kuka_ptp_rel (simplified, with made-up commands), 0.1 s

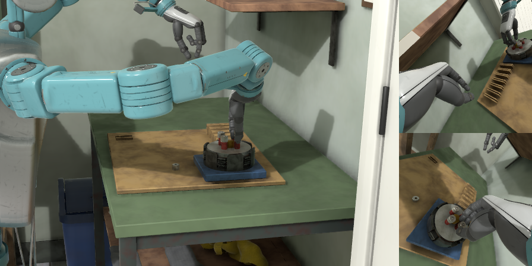R joints 125 64 -103 86 124 -68 -48, 577 -320 104, 0 0 -100, 42 91 0, 17, tips 15 31 124, 24 62 125, 6 63 125. L joints 145 26 -111 89 -72 44 -159, 622 25 235, 13 -12 -98, -73 66 -17, 1, tips 16 -35 124, 16 -59 125, 7 -43 74. Torso joints 139. Base. Camera -153 -1614 561, 42 86 -29, 90 -44 1

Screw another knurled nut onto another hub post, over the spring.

R: GRIP(9.1)
R: SET_thumb({thumb_x -0.1, thumb_y 2.0, thumb_z 0.0})
R: SET_index({index_x 0.0, index_y -2.0, index_z 0.0})
R: SET_middle({middle_x 0.0, middle_y -2.1, middle_z 0.0})
L: GRIP(1.4)
